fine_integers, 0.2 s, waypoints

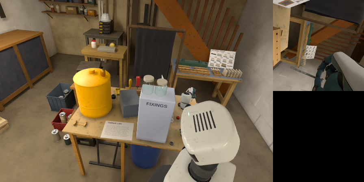R 242 -903 250, -55 -73 -41, 76 -64 13, 0, tips 18 38 106, 20 51 108, 6 45 63, -10 43 56, -22 42 51. Base. Camera 16 313 1038, 48 -66 -57, -78 -62 5
24230,-90309,25038,20807,8585,-12614,0,1844,3798,10646,2044,5148,10817,637,4454,6308,-999,4339,5565,-2198,4223,5102,0,0,0

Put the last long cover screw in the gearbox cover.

24331,-90214,25097,20807,8585,-12605,0,1979,4389,10349,2034,4568,10427,637,4411,6311,-1009,4364,5540,-2161,4227,5115,0,0,0
